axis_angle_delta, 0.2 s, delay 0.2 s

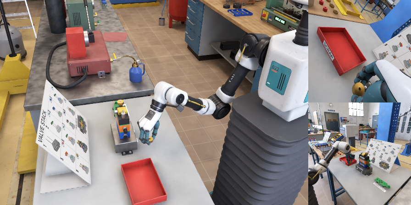R 480 -234 906, -1 0 -100, 95 32 0, 22, tips 14 27 124, 24 64 125, 6 65 126, -10 43 56, -22 42 51. Base. Camera 906 539 1725, -41 -71 -58, -88 48 2

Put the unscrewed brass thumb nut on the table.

position: 0.0 0.0 -6.2; rotation: -0.13 -0.92 -0.38 0.2; gripper: 0.7; thumb: 0.0 1.3 -0.4; index: -0.1 -0.5 -0.1; middle: 0.0 -0.8 -0.3; ring: -0.1 -0.1 0.1; little: 0.0 0.0 0.0
base: 0.0 0.0 0.0
